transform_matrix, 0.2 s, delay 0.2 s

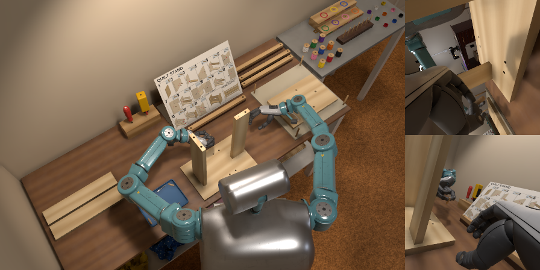R 616 -108 912, -28 56 -78, 36 82 45, 39, tips 16 20 124, 21 73 125, 4 74 126. L 564 108 931, 61 -67 -42, 74 67 1, 0, tips 18 -37 106, 19 -54 108, 7 -46 62. Base. Camera -297 182 2397, 51 -2 -86, -7 -100 -2
right matrix: -0.892 0.358 -0.277 0.616 0.155 0.817 0.555 -0.108 0.425 0.452 -0.784 0.912; gripper: 0.039; thumb: 0.016 0.020 0.124; index: 0.021 0.073 0.125; middle: 0.004 0.074 0.126
left matrix: -0.275 0.744 0.610 0.564 0.317 0.669 -0.673 0.108 -0.908 0.008 -0.419 0.931; gripper: 0.000; thumb: 0.018 -0.037 0.106; index: 0.019 -0.054 0.108; middle: 0.007 -0.046 0.062
base: 0.000 0.000 0.000

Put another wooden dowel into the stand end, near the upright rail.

right matrix: -0.892 0.358 -0.277 0.616 0.155 0.817 0.556 -0.108 0.425 0.452 -0.784 0.912; thumb: 0.015 0.020 0.124; index: 0.021 0.074 0.126
left matrix: -0.223 0.765 0.604 0.539 0.341 0.642 -0.687 0.065 -0.913 0.053 -0.405 0.875; thumb: 0.019 -0.046 0.102; index: 0.022 -0.042 0.099
